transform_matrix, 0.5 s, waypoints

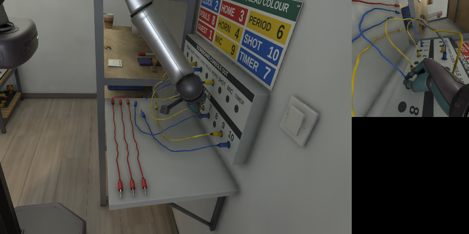R 701 -61 156, 63 6 -77, -7 100 2, 0, tips 22 38 125, 22 54 127, 6 45 65, -10 41 58, -21 41 53. Base. Camera 350 -807 607, 28 81 -51, 96 -25 13
matrix: -0.773 -0.073 0.630 0.701 -0.042 0.997 0.063 -0.061 -0.633 0.022 -0.774 0.156; gripper: 0.000; thumb: 0.022 0.038 0.125; index: 0.022 0.054 0.127; middle: 0.006 0.045 0.065; ring: -0.010 0.041 0.058; little: -0.021 0.041 0.053
base: 0.000 0.000 0.000

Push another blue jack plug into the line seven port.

matrix: -0.766 -0.057 0.640 0.708 -0.032 0.998 0.051 -0.061 -0.642 0.019 -0.767 0.154; thumb: 0.018 0.058 0.118; index: 0.020 0.033 0.118; middle: 0.006 0.044 0.063; ring: -0.011 0.043 0.056; little: -0.022 0.042 0.052
base: 0.001 0.000 0.000
